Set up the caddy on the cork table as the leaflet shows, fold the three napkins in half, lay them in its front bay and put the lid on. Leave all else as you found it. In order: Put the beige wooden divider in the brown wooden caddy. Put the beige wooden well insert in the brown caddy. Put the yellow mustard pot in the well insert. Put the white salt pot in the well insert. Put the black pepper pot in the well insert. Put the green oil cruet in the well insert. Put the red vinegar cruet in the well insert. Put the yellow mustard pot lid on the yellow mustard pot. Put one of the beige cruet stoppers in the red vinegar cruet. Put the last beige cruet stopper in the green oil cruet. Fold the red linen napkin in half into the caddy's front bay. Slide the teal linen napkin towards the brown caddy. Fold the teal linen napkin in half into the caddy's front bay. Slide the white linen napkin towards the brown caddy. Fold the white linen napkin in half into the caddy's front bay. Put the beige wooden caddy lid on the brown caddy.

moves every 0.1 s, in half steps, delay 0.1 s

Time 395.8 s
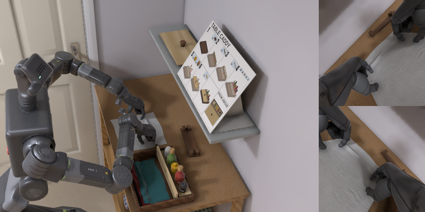C541 R488867611498600503586500550015t515525624i516568625m506542573r490541565l479539560e461831519 L475867654500600497400500496020t515478625i515428625m506457575r490460566l479461559e381805688

Rt499492501i498512501 Li500499501
Ri499510501 Lt501503500
Rt500494501i499509501
Lt499500500
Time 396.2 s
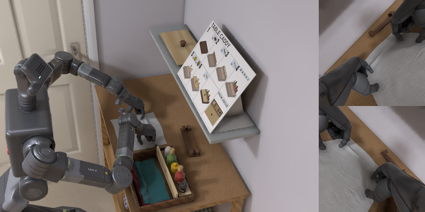C541 R488867611498600503586500550021t515521624i515572625m506543574r490540566l479539560e461831519 L475867654500600497400500496022t516480624i515428626m506457574r490460566l479461559e381805688

Rt500501501i500501501 Lt499496500i500504500
Rt500509500i500493500 Lt499490500i500507500
Rt500507500 Lt500488500
R501504497t501510498i501491498m500500499r500500499l500500499 Lt500495500i500508499
Rt501518496i502486496m500500497r500500497l501500497 Lt500496500i501510499
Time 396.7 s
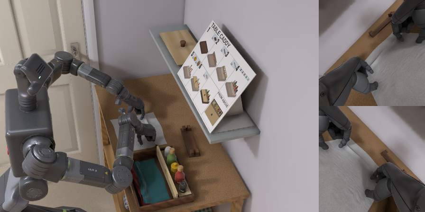C541 R488867611498600503586500550019t515522625i515569626m506543574r490540566l479539560e461831519 L475866654500600497400500496013t515472625i515430626m506457574r490460566l479461559e380805688

R502502499t501522494i502484495 Lt500497499i501509498
Rt501517495i501489497m500500497r500500497l501500497 Lt501490497i502515496m500500497r500500498l500500498
R499498498500500500500t501510497i501494498m500500497r500500497l501500497 L499498498500500500500t501484495i503520494r500500497l501500497
Ri501497499m500500497r500500497 Lt501486495i503518494m500500497r500500497
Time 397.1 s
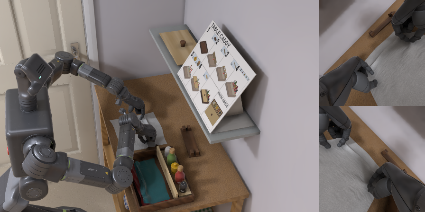C541 R488868611498600502586501550000t516541620i517552621m507543571r490540563l479539556e461831519 L475867654500600497400500496000t516463623i516440624m506457573r490460565l478461558e380805688

Rt501505499i501496499m500500497r500500497l500500498 Lt501492497i502509497m500500497r500500497l501499498
Rm500500497r500500497l500500498 Lt501493498i501507498m500500497r500500497l500500498
Rt500506499i500494499m500500497l500500498 Lm500500497r500500497l500500498
Rt499488504i498511504m500500503r500500502l500500502 Lt499510503i498490503m500500503r500500502l500501502
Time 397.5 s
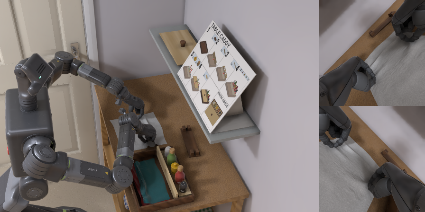C541 R488867611497600502586501550000t516542621i517553622m507544567r490540559l479539554e461831519 L475867654500600497400500496000t516458622i517448623m506456569r490460561l479460555e380805688

R499492498t499483503i498516503m500498505r500500507l500500506 L499492498t499516503i498485503m500499504
R499484498t499482502i498517502r499502506l499501505 L499486498t499519502i498482502r500501503
R496482498t500488501i499513501m500499503r499501504l500501503 L497484499t500512501m500500502r500500502l500500502
R496484498502500499500i500505500r500500502l500500502 L496486498r500500502l500500502
